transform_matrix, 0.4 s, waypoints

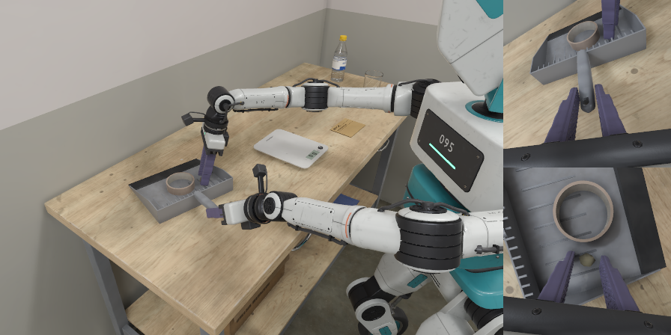R 669 -321 19, 24 2 -97, 8 -100 0, 40. L 643 -122 48, 50 -65 -57, -86 -45 -25, 26. Camera 667 609 703, -13 -81 -58, -99 15 1
right matrix: 0.967 0.084 0.240 0.669 0.082 -0.996 0.019 -0.321 0.241 0.001 -0.970 0.019; gripper: 0.040
left matrix: 0.095 -0.861 0.500 0.643 -0.616 -0.445 -0.650 -0.122 0.782 -0.246 -0.573 0.048; gripper: 0.026

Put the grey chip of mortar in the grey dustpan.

right matrix: 0.967 0.083 0.242 0.657 0.080 -0.997 0.021 -0.320 0.243 0.000 -0.970 0.091; gripper: 0.080
left matrix: 0.088 -0.859 0.504 0.643 -0.621 -0.443 -0.646 -0.122 0.779 -0.257 -0.573 0.050; gripper: 0.056
